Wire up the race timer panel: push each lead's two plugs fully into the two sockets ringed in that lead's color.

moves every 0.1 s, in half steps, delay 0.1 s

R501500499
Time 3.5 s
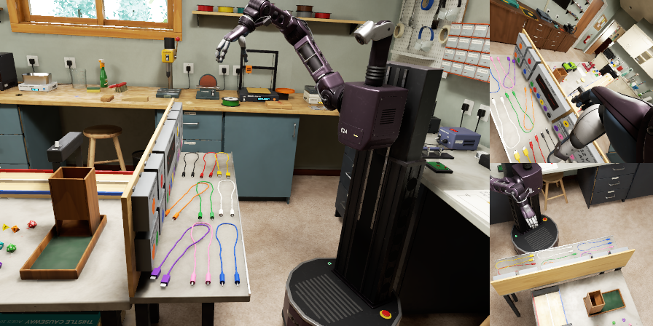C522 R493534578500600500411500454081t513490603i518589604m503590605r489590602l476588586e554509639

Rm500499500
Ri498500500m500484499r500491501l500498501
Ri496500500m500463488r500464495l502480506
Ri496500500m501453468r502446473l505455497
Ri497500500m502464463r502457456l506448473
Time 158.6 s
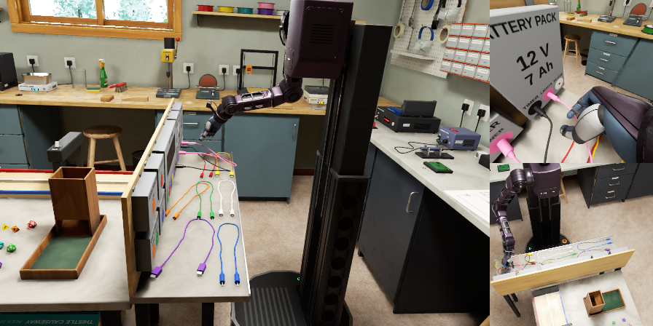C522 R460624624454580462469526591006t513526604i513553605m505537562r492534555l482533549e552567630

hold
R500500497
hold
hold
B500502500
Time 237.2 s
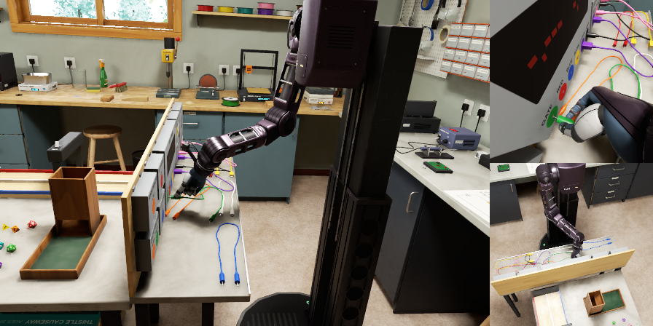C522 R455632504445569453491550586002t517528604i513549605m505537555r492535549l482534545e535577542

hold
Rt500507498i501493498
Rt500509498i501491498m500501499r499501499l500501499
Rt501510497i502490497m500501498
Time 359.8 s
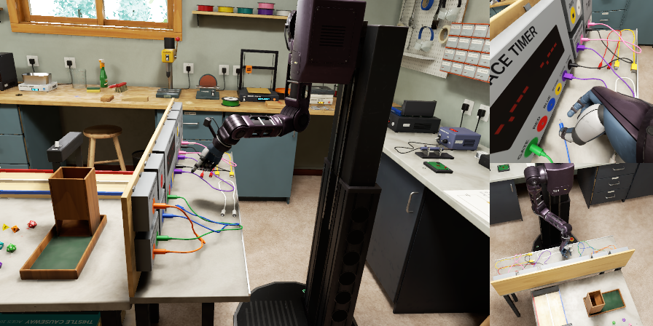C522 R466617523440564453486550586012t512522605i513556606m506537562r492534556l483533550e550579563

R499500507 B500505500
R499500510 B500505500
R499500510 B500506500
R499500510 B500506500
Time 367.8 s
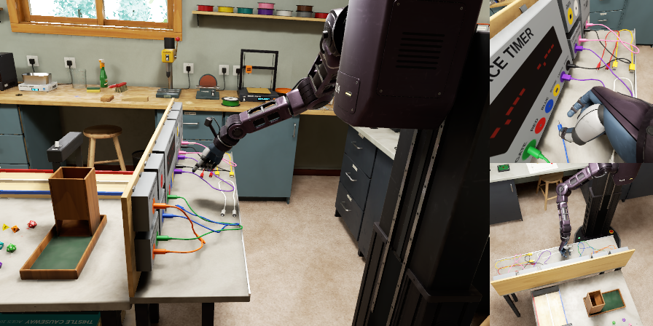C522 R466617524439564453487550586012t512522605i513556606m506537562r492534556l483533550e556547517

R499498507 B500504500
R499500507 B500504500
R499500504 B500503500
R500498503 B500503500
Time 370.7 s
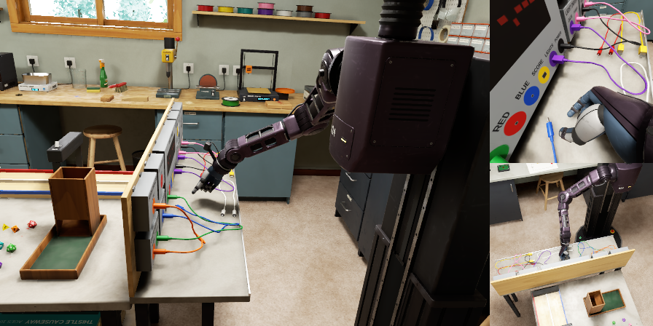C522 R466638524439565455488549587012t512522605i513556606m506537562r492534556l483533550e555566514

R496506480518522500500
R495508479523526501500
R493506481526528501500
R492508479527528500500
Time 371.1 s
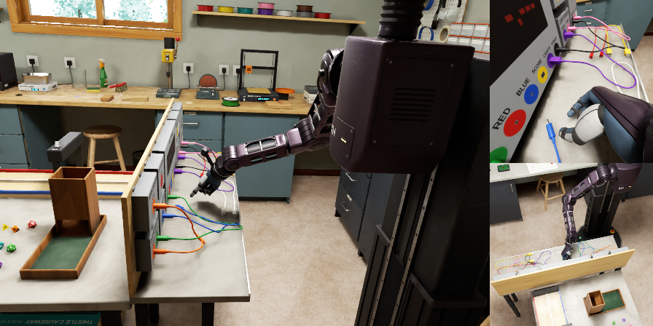C522 R465639522433570473501537593012t512522605i513556606m506537562r492534556l483533550e558576507

R492508479525528498500e482548442
R493508478524528500500e478542443
R493508478524528500500e474538442
R493510478526528501500e468534440
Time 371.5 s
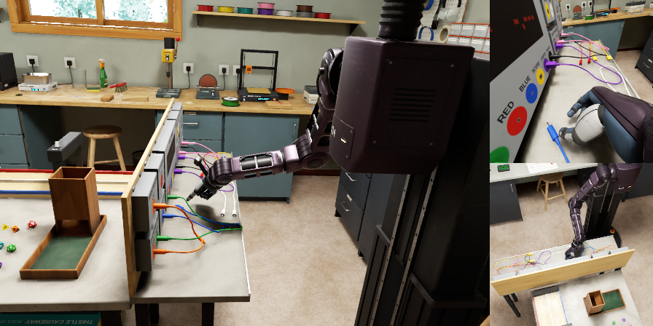C522 R464641519431572499520521596012t512522605i513556606m506537562r492534556l483533550e555586495

R492508479526528501500
R492508479524528500500
R492508479524528500500e456524429
R493508483520522499500e462520434
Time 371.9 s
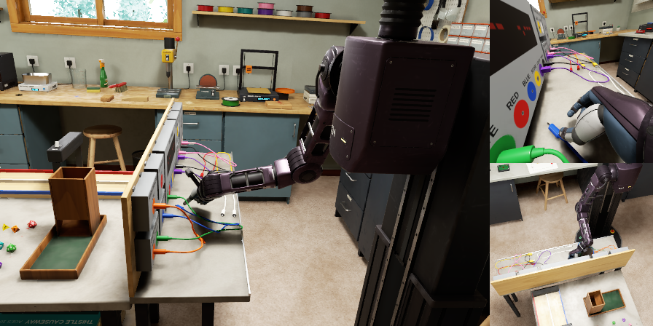C522 R462642516433570524538505592012t512522605i513556606m506537562r492534556l483533550e548592483

R496506486514516499500e473512449
R498502493508508499500e483506471
R500500497504504501500
hold
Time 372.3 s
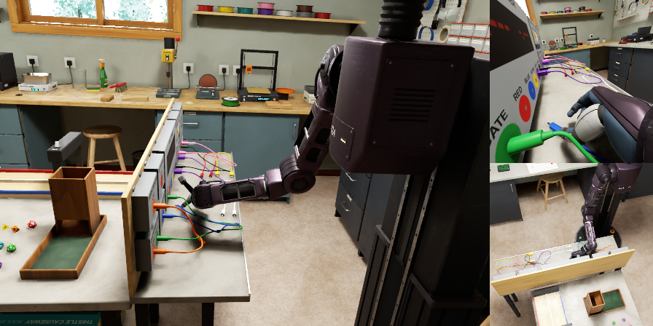C522 R461643514436568536547497588012t512522605i513556606m506537562r492534556l483533550e542595473

hold
hold
R492504501504502498500e482500487
R485510502507502495500e466498478
R477518501507502495500e457494476
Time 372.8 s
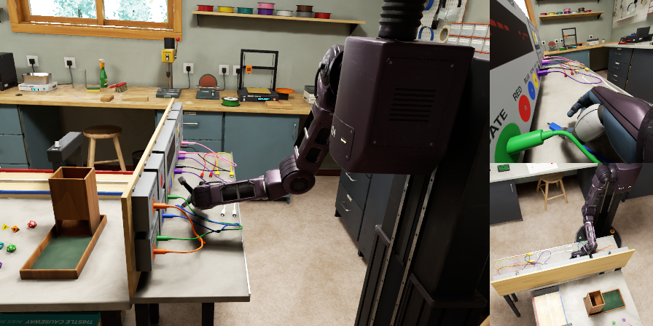C522 R461644514436567538548496588012t512522605i513556606m506537562r492534556l483533550e541595471

R480524501505502497500e458492481
R486524501e464492489
R493520499
R497512500
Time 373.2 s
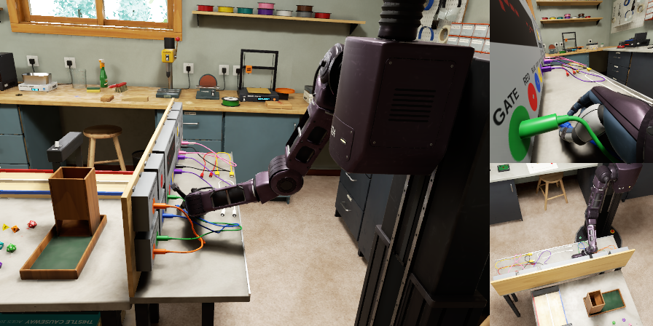C522 R457648515438567541549492587012t512522605i513556606m506537562r492534556l483533550e533594468

Rt499500500
Rt497499500
hold
Rt496498500
R501506499t497503500i500495500
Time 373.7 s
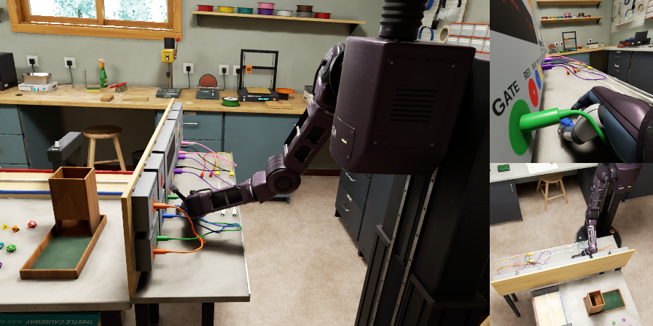C522 R457649515438567541549492587010t516524604i513556606m506537562r492534556l483533550e531593467

R500510500
R500512500i500494500
Rt496504500i500493500
hold
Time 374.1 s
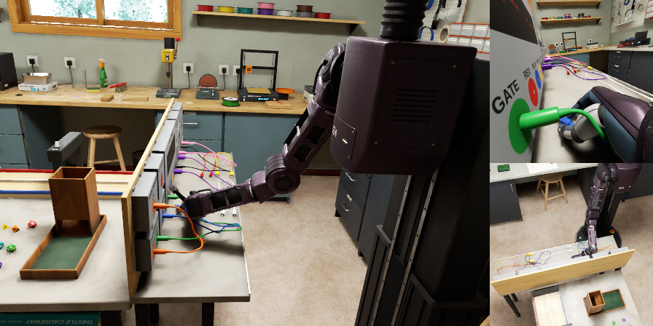C522 R457649515438567541549492587007t517525605i513553606m506537562r492534556l483532550e531593467

Rt496505500i501491499
Rt496505500i501490499
Rt497506498i501489497
Rt497513496i502482494m500500498r500500498l500500498
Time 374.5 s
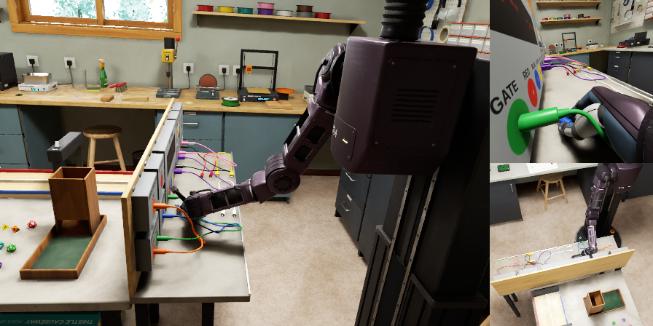C522 R457649515438567541549491587003t517528605i514550607m506537562r492534556l483532550e531593467

R500510500t498518493i504478491m500500497
Rr500500497
Rm500500497l501500498
Rt498519494i504480492r500500498
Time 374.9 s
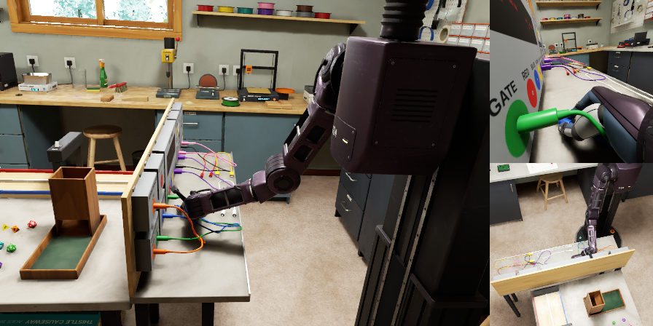C522 R457649515438567542549491587002t517528605i513547606m506537559r492534553l482533548e531593467

R499510499
R503504503494496500500m500500497r500500498l500500498
R509496511492492501500
R515482522489486503500
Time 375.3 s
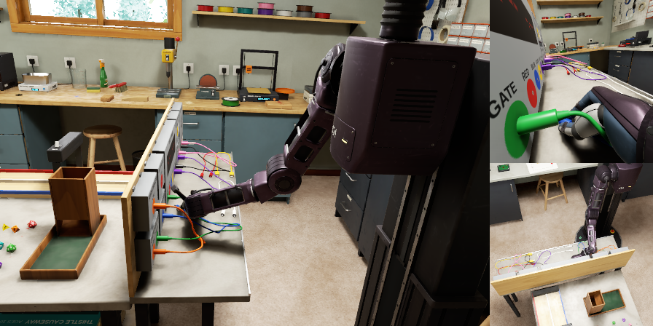C522 R457649515437567539547493588002t516528605i513547606m506537556r492534551l483533546e532593468

R520468529488480505500m500500498r499500498l500501498
R520462529485472505500t499517494i503481493
R518464524483466504500t500519493i504480492m500501498r500500498
R516468525483462504500r500501498l500501499
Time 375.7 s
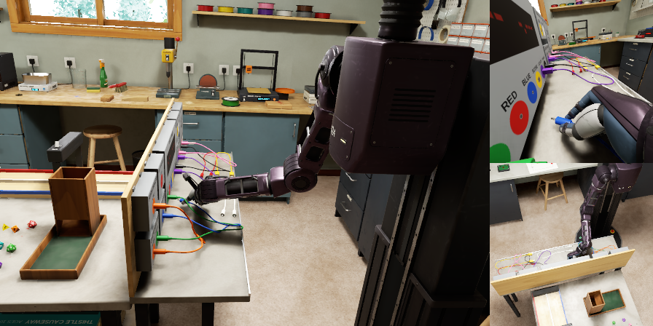C522 R461644521431569523534503594002t514527605i515547607m506537554r491534549l482533544e544595475

R513472525483462504500t502517494i501482493
R510474525483464504500t503519494i503481493e546458584
R510472525482464503500t504517494i502482493r500501499l500501499e539448588
R508472524482462503500t505515495i498484493e531438589
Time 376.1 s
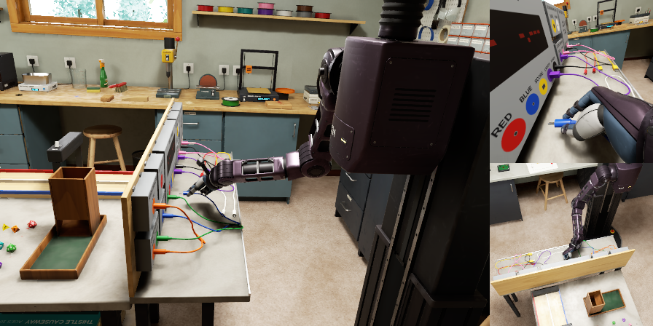C522 R463638525427568497509514599001t510528605i518546606m506538553r492535548l482534543e556590489

R504472525483462504500t508517494r500501499e518434585
R490476523488470508500t508521493e498440568
R478482518491480508500t508523493e480456547
R471488509495490506500t506521494i500489496
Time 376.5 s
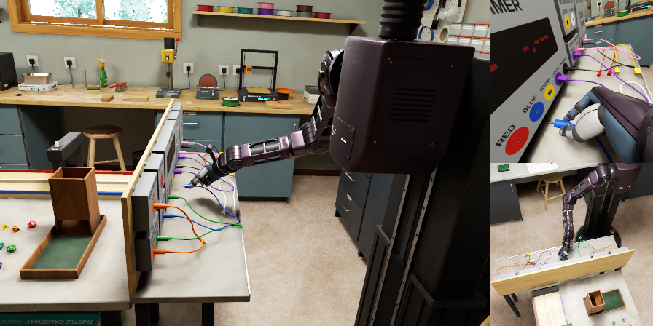C522 R462633529428564473485524596004t512524606i516543606m506538553r492536547l482535542e560578505

R475494502t504516496i499492497
R484498497500498500500t503514497i500493498r500500501l500500501
R494500498t501514496i501493498m500500501
Rt501515496
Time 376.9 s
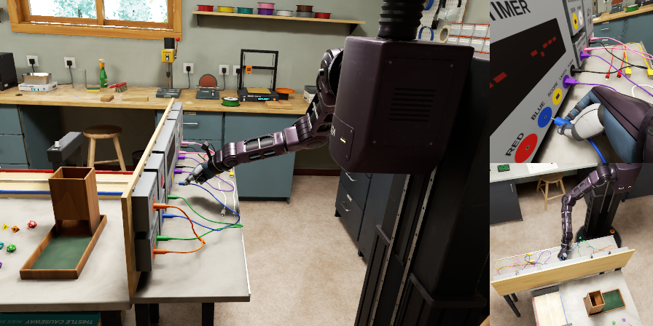C522 R458632530428562469482525595004t516525606i514545606m506538553r492536547l482535543e556575508

Rr500500501l501499501
hold
hold
R494500498500496500500
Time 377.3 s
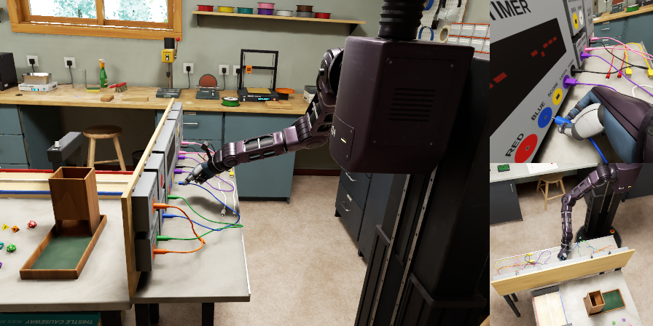C522 R458632530428562469482525595003t516526606i513547606m506538554r492536548l482534544e555575508

R491502498500492500500
R489502501500490503500
R490502499500490503500
R494500500t500512497i502490497m500500501
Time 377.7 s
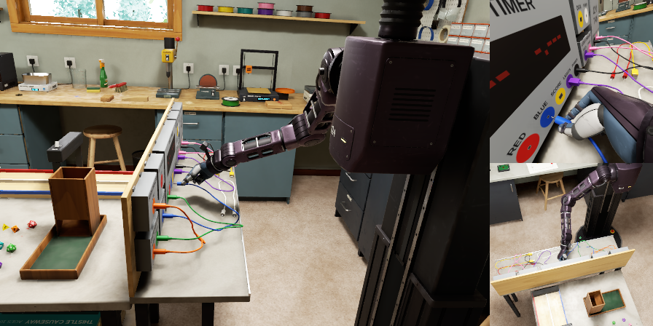C522 R456633530429561466476525594003t516526606i513547606m506538554r492536548l482534544e553573509

hold
R497498497
R496498496
R493500496
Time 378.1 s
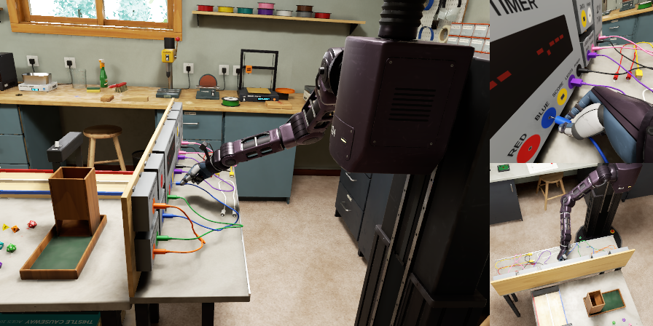C522 R455633530429561464475525593003t516527606i514547607m506538555r492536548l482534544e552572510

R493500496
R491500498
R493498499
R494498498
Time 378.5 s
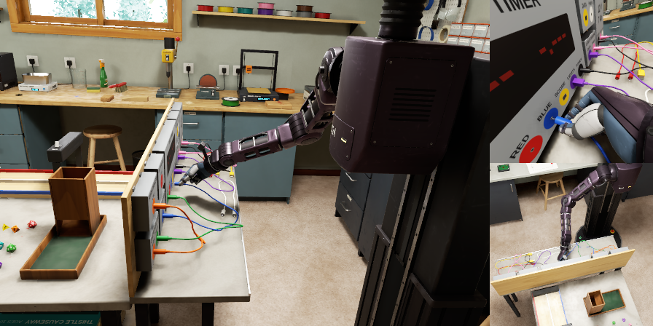C522 R454633530429561464475525593003t514527606i514547607m506538555r492536548l482534544e551573509

Rt502513496i501487496
Rt503515495i502485495m500500499l500501500
Rt503516494i502484494r500500499l500501499
Rt503518494i503483494m500500498
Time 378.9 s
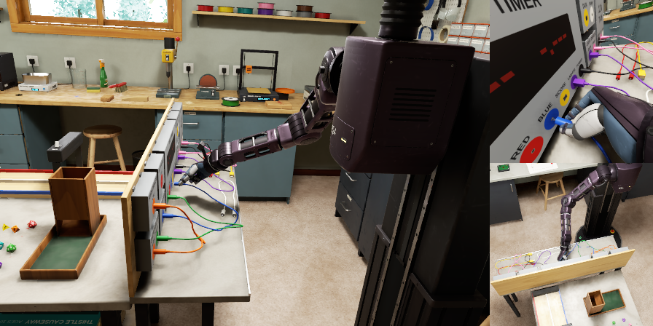C522 R454633530429561464475525593003t514527606i514547606m506538554r492536548l482535544e550573509

Rt503520493i503483493
Ri503481493
hold
R495498493501504499500i501480492
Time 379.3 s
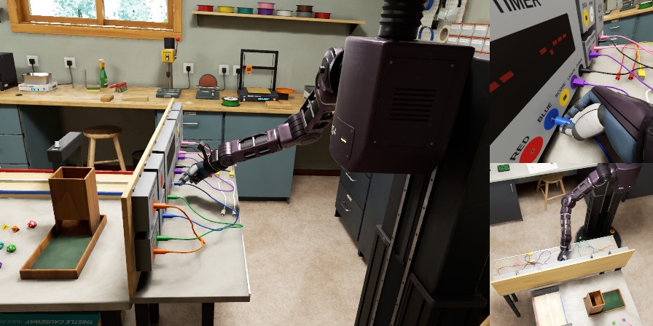C522 R454633530429561465475525593002t514527605i516547607m506538553r492536548l482535543e550573509

R492496491500508497500t503520493
R491496489500508497500
R491496492500506500500t504520493i503483493r499501499
R494498495500504500500
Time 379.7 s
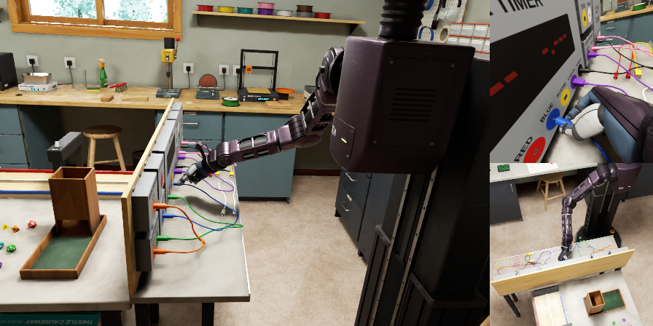C522 R453632529429563468479525594003t515527605i513546606m506538553r492536548l482535543e550574508

hold
hold
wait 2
Rt502510497i501490497
Rt500499500i500499500
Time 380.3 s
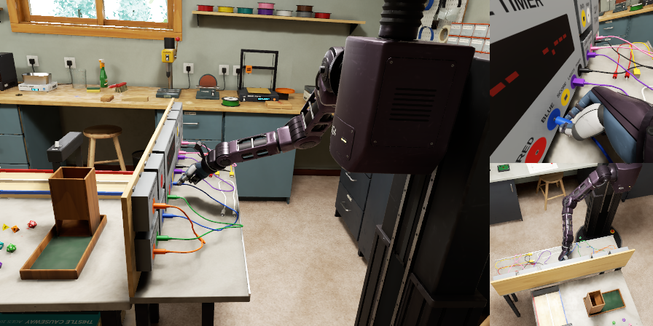C522 R453632529429563469481526595003t515527605i514547606m506538553r491536547l482535543e550575507

R497498497t500498500i500502500
R500500497t500496500i500504500
Rt500492499i499512498m500499502r500500501l500500501
Rt499493499i499513498m500499506r500498505l500500503
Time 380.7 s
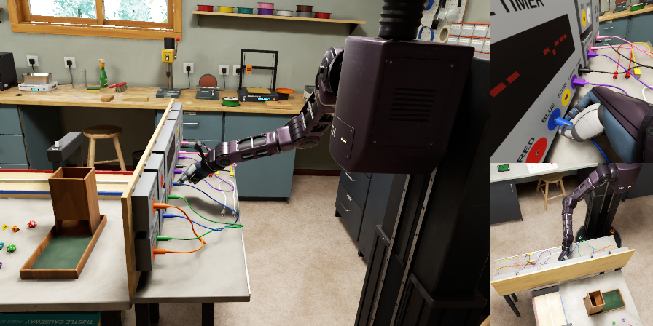C522 R453632529429563468481526595006t514524606i514548607m506538553r491536547l482535543e550575507

R504498498501502496500t499498499i500508497r500499503l500499503
R507498498501504493500t499503500i500502500m500500503r500498505l501498504
R513498498502508489500i500498501m500500504r500500503l500499503
R517500496503512484500m500500504
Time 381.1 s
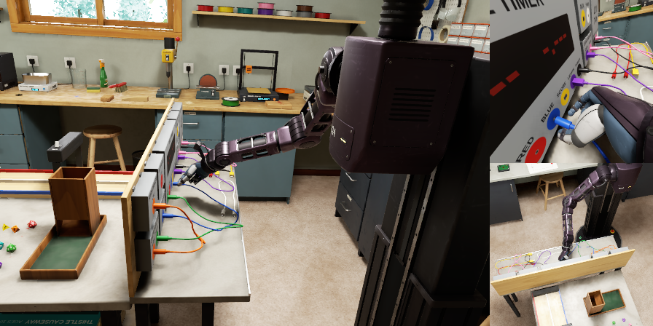C522 R453632529430564470482526595015t513520605i513558605m506537558r491535551l482534546e550575507

R515500495503512484500m500500502r500500502l500500501
R510500495502508489500m500500502l500500501
hold
Rr500500501
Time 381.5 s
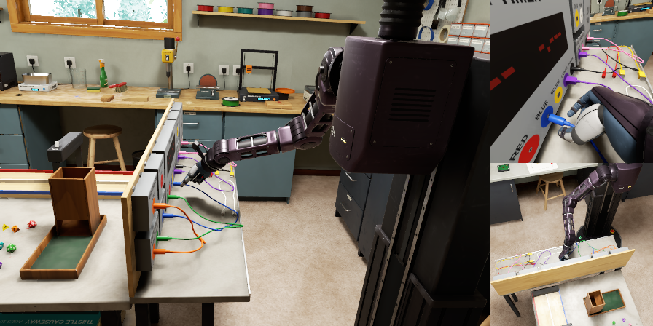C522 R456633529434571476492525596012t513522605i513557606m506536561r491534554l482534548e551575507

Rl501500501
hold
Rr500499501
Rl500499501
hold
Rt499506500i500494500
R501500496
R502500494t500506500i501493500
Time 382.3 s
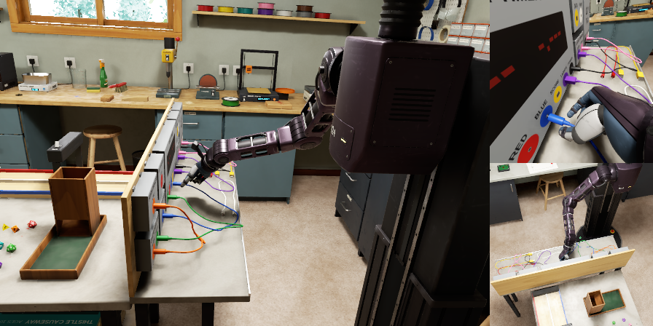C522 R456633529435572476492525596008t513525605i513554606m506536562r491533556l482533550e551575507

Rt500506500i501493500
Rt500506500i501493500
Rt500506499i501493499
Rt500503499i500495499
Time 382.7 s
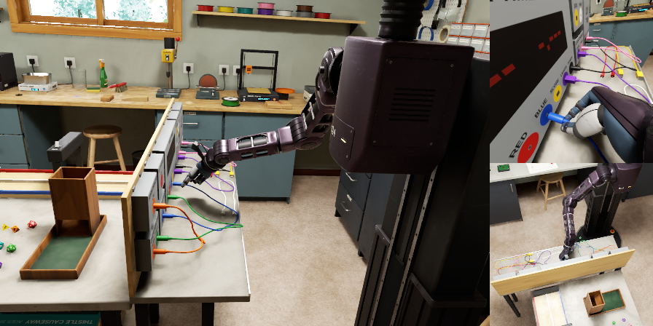C522 R457633528435572476492525596000t513530605i514547606m506536563r491533556l482533550e551576507

Rt501510497i502489497m500500499r500501498l501500499
Rt501515495i502485494m500500497r500500497l501500498
Rt502517494i503483493
R499498499i503483493m500500497r500500498l501500498
R499496499t502517494m500500497r500500498l501500498
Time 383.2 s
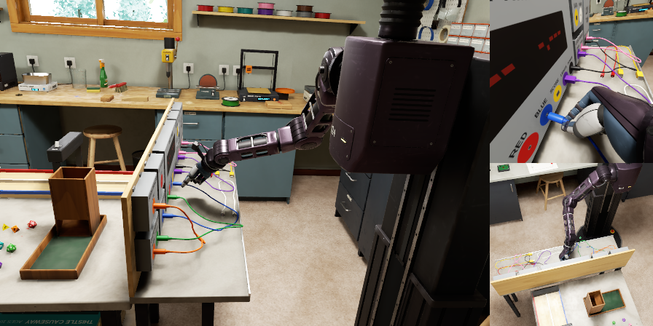C522 R457633528435572476492525596000t512532605i514545606m506536561r491534554l482533549e551576507

R494496498i503483493r500500498
R490496496t502517493m500500497r500500498l500500498
R484496494r500500498l500500498
R480496493i503481492m500500497r500500498
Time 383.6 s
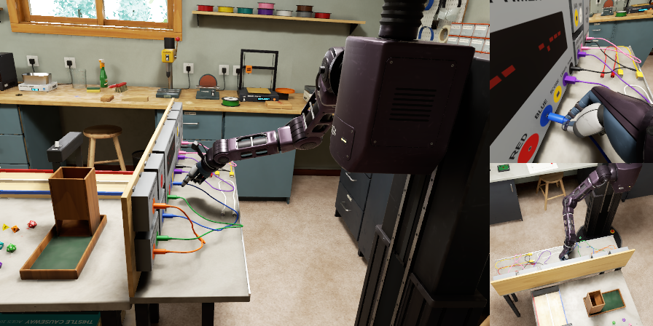C522 R456633528435572476492525596000t512533605i514546606m506536557r492533552l483533547e551576507

R475496492i503481492r500500498l500500498
R474496490
R474498490m500501498r500501498l500501499
R471496490
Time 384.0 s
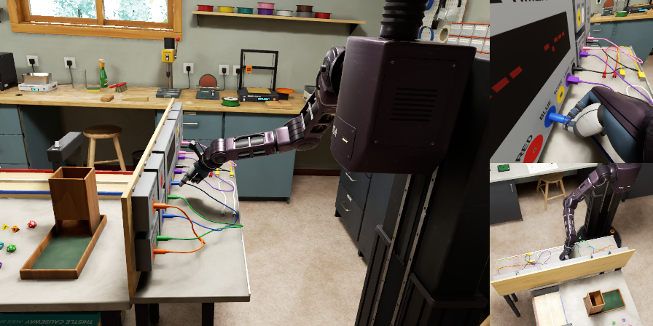C522 R455633528435572476493525596000t511534604i513546606m506536554r492533549l482533544e548576506

R471494490
hold
Rr500501499l500501499
hold
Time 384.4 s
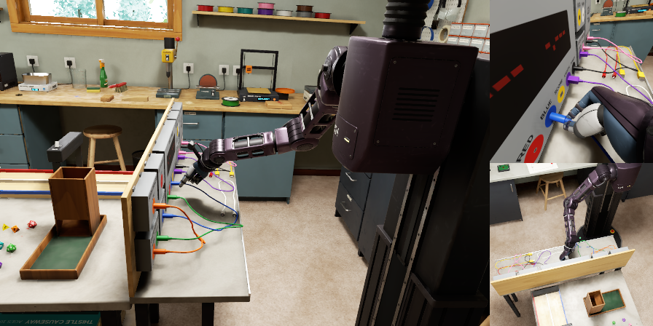C522 R454633528436573477494525597000t510534604i513546606m506537553r492534548l482534544e547576505

R477494493
R486494495e499492507
R491494498
R496496499
hold
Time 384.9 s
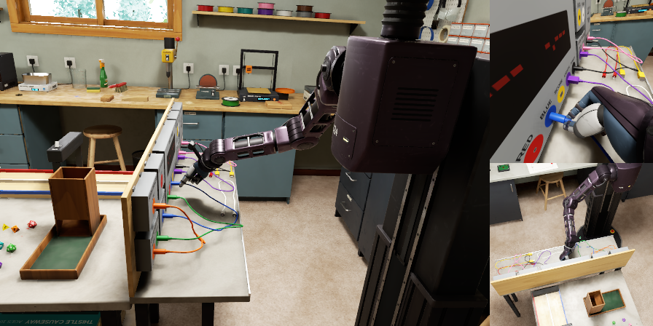C522 R454633528435573476493525597000t511534604i514546606m506537553r492535547l482535543e548575506

R494494498
hold
hold
R496496496t503515495i503482493r500501500
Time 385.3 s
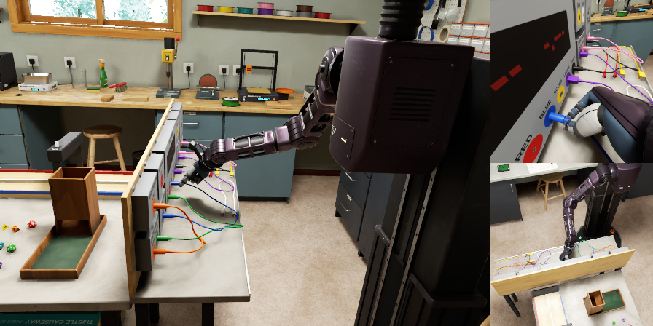C522 R455633528435572476493525596000t511534604i514545606m506537553r492535547l482535543e549575506

R500498497t502509497i502489496m500500502r500500501l500500501
R500496497t502497500i500502499m500499506r500499505l500499502
R501492499t501489500i499512500m500500507l501498506
R506480502t501488500i499512499m499501506l500499504
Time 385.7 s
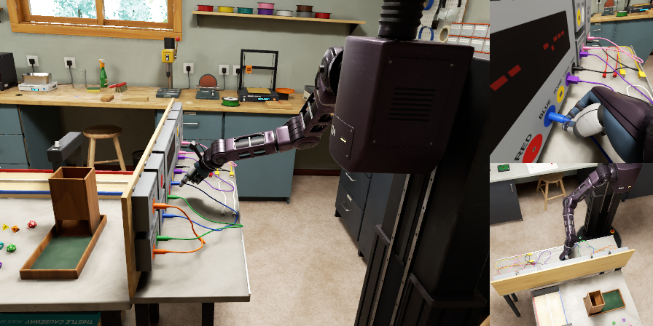C522 R455633528435572476492525596000t512532604i514547606m506537556r492534550l482534544e549575507

R513468506t500490500i499511499m499500505r500500502
R530462508507492504500t500496500i499504499m500499503r500500502l500500501
R549462508513484509500m500500501l500500501
R561464506519478514500i500499500m500500501r500500502l501500501
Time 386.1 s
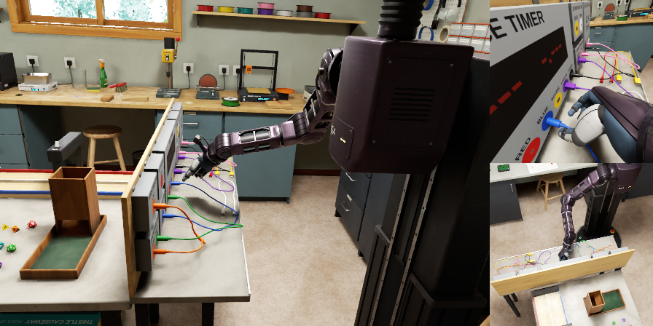C522 R459627530434571476489522597014t513521604i513558605m505537562r492534553l482533548e553572510

R564468503521478516500l501500501
R562472502522478514500
R555476501519480512500r500500501l500500501e568482502
R541482502515484510500e549486498
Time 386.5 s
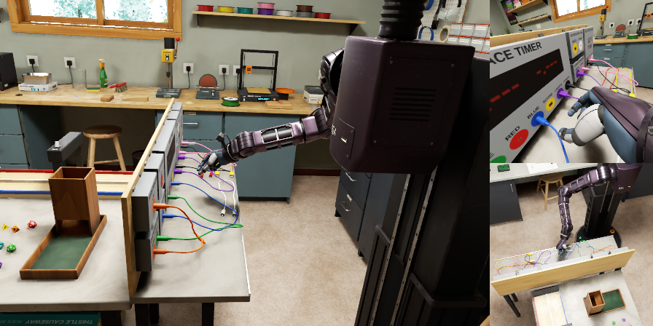C522 R471620531431568476473506596014t513521604i513558605m505537563r492534555l482533549e570568512

R526490501509490508500
R511494499
R504498498
hold
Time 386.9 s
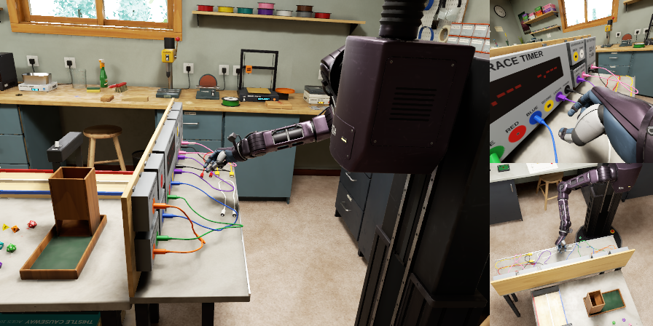C522 R476618531430567475467500594014t513521604i513558605m505537563r492534555l482533550e577566512

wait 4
R497500497
hold
hold
hold
